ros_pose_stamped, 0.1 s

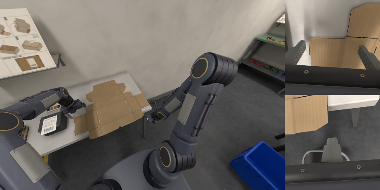R 348 -228 -4, 41 23 -88, 5 -97 -23, 0. L 590 207 34, 0 -6 -100, 0 -100 6, 110. Base. Camera 44 -35 664, 60 -30 -74, -45 -90 0
right_pose: {position: {x: 0.3484, y: -0.2281, z: -0.0039}, orientation: {x: -0.970, y: 0.000, z: -0.210, w: 0.121}}
right_gripper: {position: 0.0000}
left_pose: {position: {x: 0.5903, y: 0.2067, z: 0.0341}, orientation: {x: 1.000, y: -0.002, z: 0.000, w: 0.030}}
left_gripper: {position: 0.1100}
base: {forward: 0.0000, left: 0.0000, turn_left: 0.000}

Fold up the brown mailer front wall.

right_pose: {position: {x: 0.3483, y: -0.2281, z: -0.0039}, orientation: {x: -0.970, y: 0.000, z: -0.210, w: 0.121}}
left_pose: {position: {x: 0.5904, y: 0.2085, z: 0.0209}, orientation: {x: 1.000, y: -0.003, z: -0.002, w: 0.030}}
base: {forward: 0.0000, left: -0.0001, turn_left: 0.000}
